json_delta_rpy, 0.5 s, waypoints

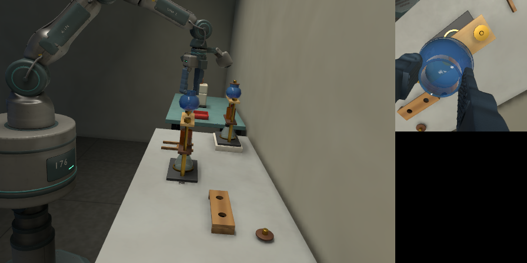R 533 353 357, 0 0 -100, 58 82 0, 49. Base. Camera 886 -836 557, -25 92 -29, 95 29 10

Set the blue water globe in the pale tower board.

{"arm": {"position": {"x": -0.3, "y": -0.1, "z": -12.9}, "rotation": {"roll": -0.4, "pitch": 0.1, "yaw": -0.6}, "grip": 0.42}, "base": {"forward": 0.1, "left": -0.1, "turn_left": 0.0}}
